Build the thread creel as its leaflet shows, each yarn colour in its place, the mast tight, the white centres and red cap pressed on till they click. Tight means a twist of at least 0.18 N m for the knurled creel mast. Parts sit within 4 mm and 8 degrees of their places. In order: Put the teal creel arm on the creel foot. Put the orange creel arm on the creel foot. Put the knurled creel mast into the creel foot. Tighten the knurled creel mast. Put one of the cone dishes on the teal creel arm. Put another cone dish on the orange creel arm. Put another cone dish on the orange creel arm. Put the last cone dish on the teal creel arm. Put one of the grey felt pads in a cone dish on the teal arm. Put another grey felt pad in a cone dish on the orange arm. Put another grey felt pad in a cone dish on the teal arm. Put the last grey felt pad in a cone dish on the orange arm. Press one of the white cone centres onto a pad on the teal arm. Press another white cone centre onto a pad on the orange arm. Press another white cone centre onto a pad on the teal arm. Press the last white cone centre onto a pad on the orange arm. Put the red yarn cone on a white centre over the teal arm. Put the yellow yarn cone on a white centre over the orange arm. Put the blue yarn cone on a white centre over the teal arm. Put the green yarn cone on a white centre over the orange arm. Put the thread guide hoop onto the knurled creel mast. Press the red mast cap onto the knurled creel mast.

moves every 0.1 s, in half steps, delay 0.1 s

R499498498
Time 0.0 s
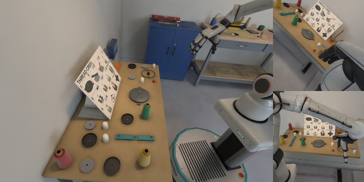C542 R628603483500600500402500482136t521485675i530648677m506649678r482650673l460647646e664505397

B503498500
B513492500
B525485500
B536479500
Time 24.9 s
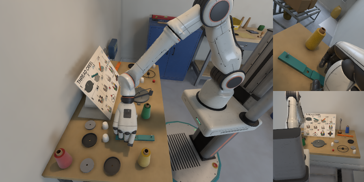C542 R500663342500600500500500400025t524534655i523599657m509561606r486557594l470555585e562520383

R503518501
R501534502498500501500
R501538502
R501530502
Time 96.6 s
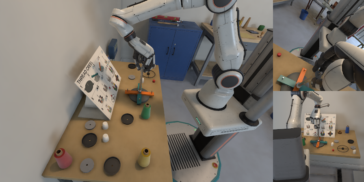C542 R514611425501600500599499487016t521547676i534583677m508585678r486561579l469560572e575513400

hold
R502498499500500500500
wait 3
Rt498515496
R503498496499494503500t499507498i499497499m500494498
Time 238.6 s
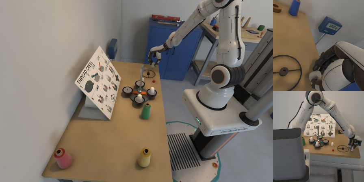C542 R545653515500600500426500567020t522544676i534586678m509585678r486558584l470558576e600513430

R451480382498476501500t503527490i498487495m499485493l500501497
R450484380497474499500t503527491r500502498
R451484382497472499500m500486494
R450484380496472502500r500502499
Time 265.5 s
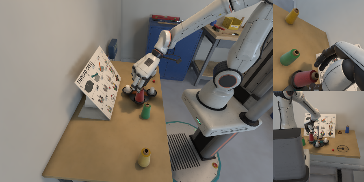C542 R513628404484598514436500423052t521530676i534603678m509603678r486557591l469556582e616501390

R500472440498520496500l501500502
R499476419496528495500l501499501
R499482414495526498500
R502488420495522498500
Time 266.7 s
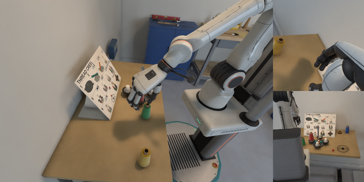C542 R513620360496599511411501454051t521530676i534603678m509603678r486557594l470555584e630502392

R503504437493512499500
R505508436495512498500
R505510436496512500500
R504510438494512501500
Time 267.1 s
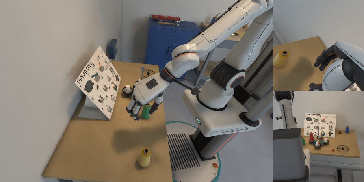C542 R514622346498600508407501463051t521530676i534603678m509603678r486557594l470555584e625502393

R505514436493514499500
R508520428493516499500
R509522425493518499500
R511528429493518499500
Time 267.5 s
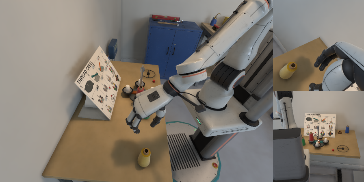C542 R515625330499600505404500473051t521530676i534603678m509603678r486557594l470555584e617501389

R509534436493516499500
R507534455496510500500
R505530478496506500500
R503518492
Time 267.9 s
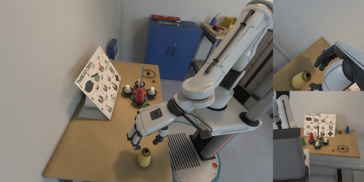C542 R517632316500600502401501484051t521530676i534603678m509603678r486557594l470555584e608502381

R501506502
hold
hold
hold
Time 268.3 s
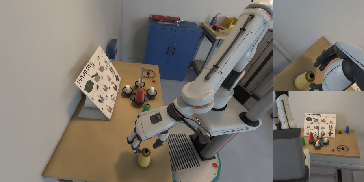C542 R517635315500600500401500485052t521530676i534603678m509603678r486557594l470555584e606503379

hold
hold
hold
R502498504
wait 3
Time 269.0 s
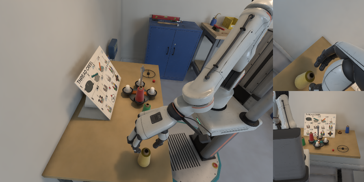C542 R518635315500600500401500485052t521530676i534603678m509603678r486557594l470555584e606502379

R501514497
R500530491
R500540491
R501540493
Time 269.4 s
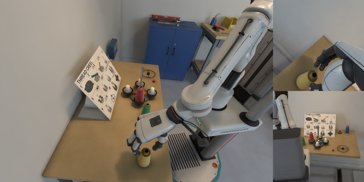C542 R518638314500600500401500485052t521530676i534603678m509603678r486557594l470555584e604503377

R503534496
R502526499
R501514502
hold
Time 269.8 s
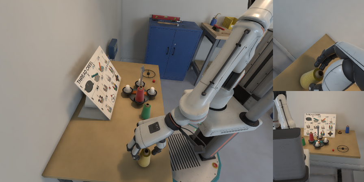C542 R518647313501600500401501485052t521530676i534603678m509603678r486557594l470555584e599505372

hold
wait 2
Rt500504500i500495500m500494500
hold
Rt500504500i500495500m500494500
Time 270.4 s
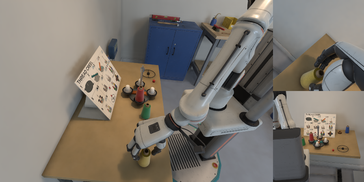C542 R518647313500600500401500485049t521531676i534602678m509602678r486557594l470555584e599505371

Rt500503500i500495500m500494500
Rt500503500i500495500m500494500
Rt500503500i500495500m500494500
Rt500499500i500495500m500500499
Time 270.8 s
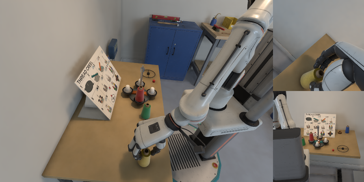C542 R518647313500600500401500485038t521535676i534595678m509594678r486557594l470555584e599505371

Rt500501500i500499500m500498499
Rt500508498i499498499m500495498r500500498l500501499
Rt501515497i499496498m499493498r500500496l501500496
R501492502i499495498r500500496l501501496
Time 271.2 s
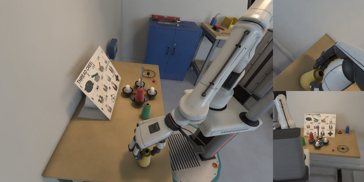C542 R518647313500600500401500485037t521534677i534593678m509592678r486557594l470555584e599505371

R501478502r500500496l501501496
R497470512500502500500m500493498r500500496l501501496
R490470531500508500500t500512498r500500496
R484474554500514500500r500501496l500501497
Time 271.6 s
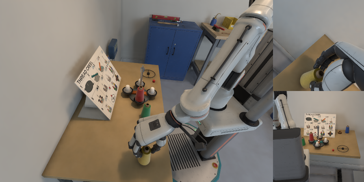C542 R517643315500600500401500487035t522536676i533593678m509592678r486557587l470557578e601504374

R474476576500520500500t500514497i499494499r499501496l500501497
R468478595500524500500t501516496i499493498m500492497r499501496l500501497
R465478607500526500500t501517496i499492498m500491497r499501496l500501497
R463480613500528500500
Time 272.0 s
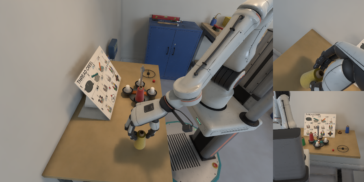C542 R511638332500600500400500502034t522537676i533593678m509592678r486558582l470558574e605502380

R463478613503530501500r500502498l500501498
R465478614503528501500r500502499
R467476613503526501500
R468476615503526501500r499502499
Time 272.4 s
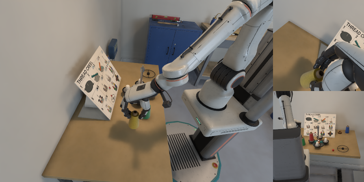C542 R503633357501600498403501523034t522537676i533592678m509592678r486559580l469559572e609502386

R469474617504526500500
R471474616504524500500
R475474616504522503500
R479474619504522503500
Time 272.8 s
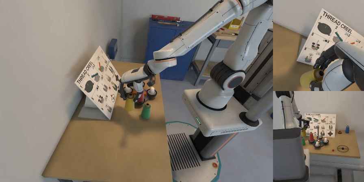C542 R497629379501600499408501538034t522537676i533592678m509592678r485561579l469559572e610501388

R480472618503522501500
R486472615504522500500
R490474615504522500500
R495480606503520501500
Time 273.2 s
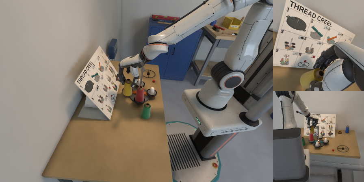C542 R493623407501600499416501554034t522537676i533592678m509592678r485561579l469559572e610501390

R498488589503516501500
R499500564504512500500
R500512542
R500516520
